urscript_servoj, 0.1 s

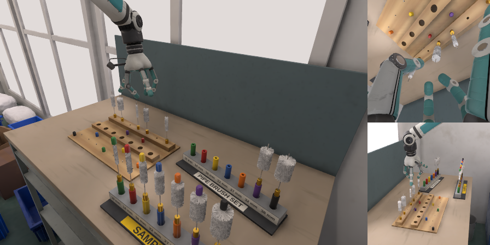R joints -31 49 75 -13 62 30, 628 283 213, 3 -21 -98, 99 13 0, 38, tips 0 -27 146, 112 -36 130, 16 22 147, -16 22 147, -113 -37 129. Torso joints 841. Base. Camera 288 -454 517, 52 71 -47, 81 -58 2
servoj([-0.5377, 0.8516, 1.3021, -0.2202, 1.0788, 0.5245])
rq_move(194)
set_thumb([0.000, -0.027, 0.146])
set_index([0.112, -0.036, 0.130])
set_middle([0.016, 0.022, 0.147])
set_ring([-0.016, 0.022, 0.147])
set_little([-0.113, -0.037, 0.129])
set_torso([0.841])
set_base([0.000, 0.000, 0.0000])

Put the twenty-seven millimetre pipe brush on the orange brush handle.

servoj([-0.6115, 0.9253, 1.1867, -0.1943, 1.1378, 0.6064])
rq_move(193)
set_index([0.114, -0.037, 0.128])
set_middle([0.016, 0.022, 0.146])
set_ring([-0.016, 0.022, 0.146])
set_little([-0.114, -0.037, 0.128])
set_base([0.000, 0.000, -0.0001])
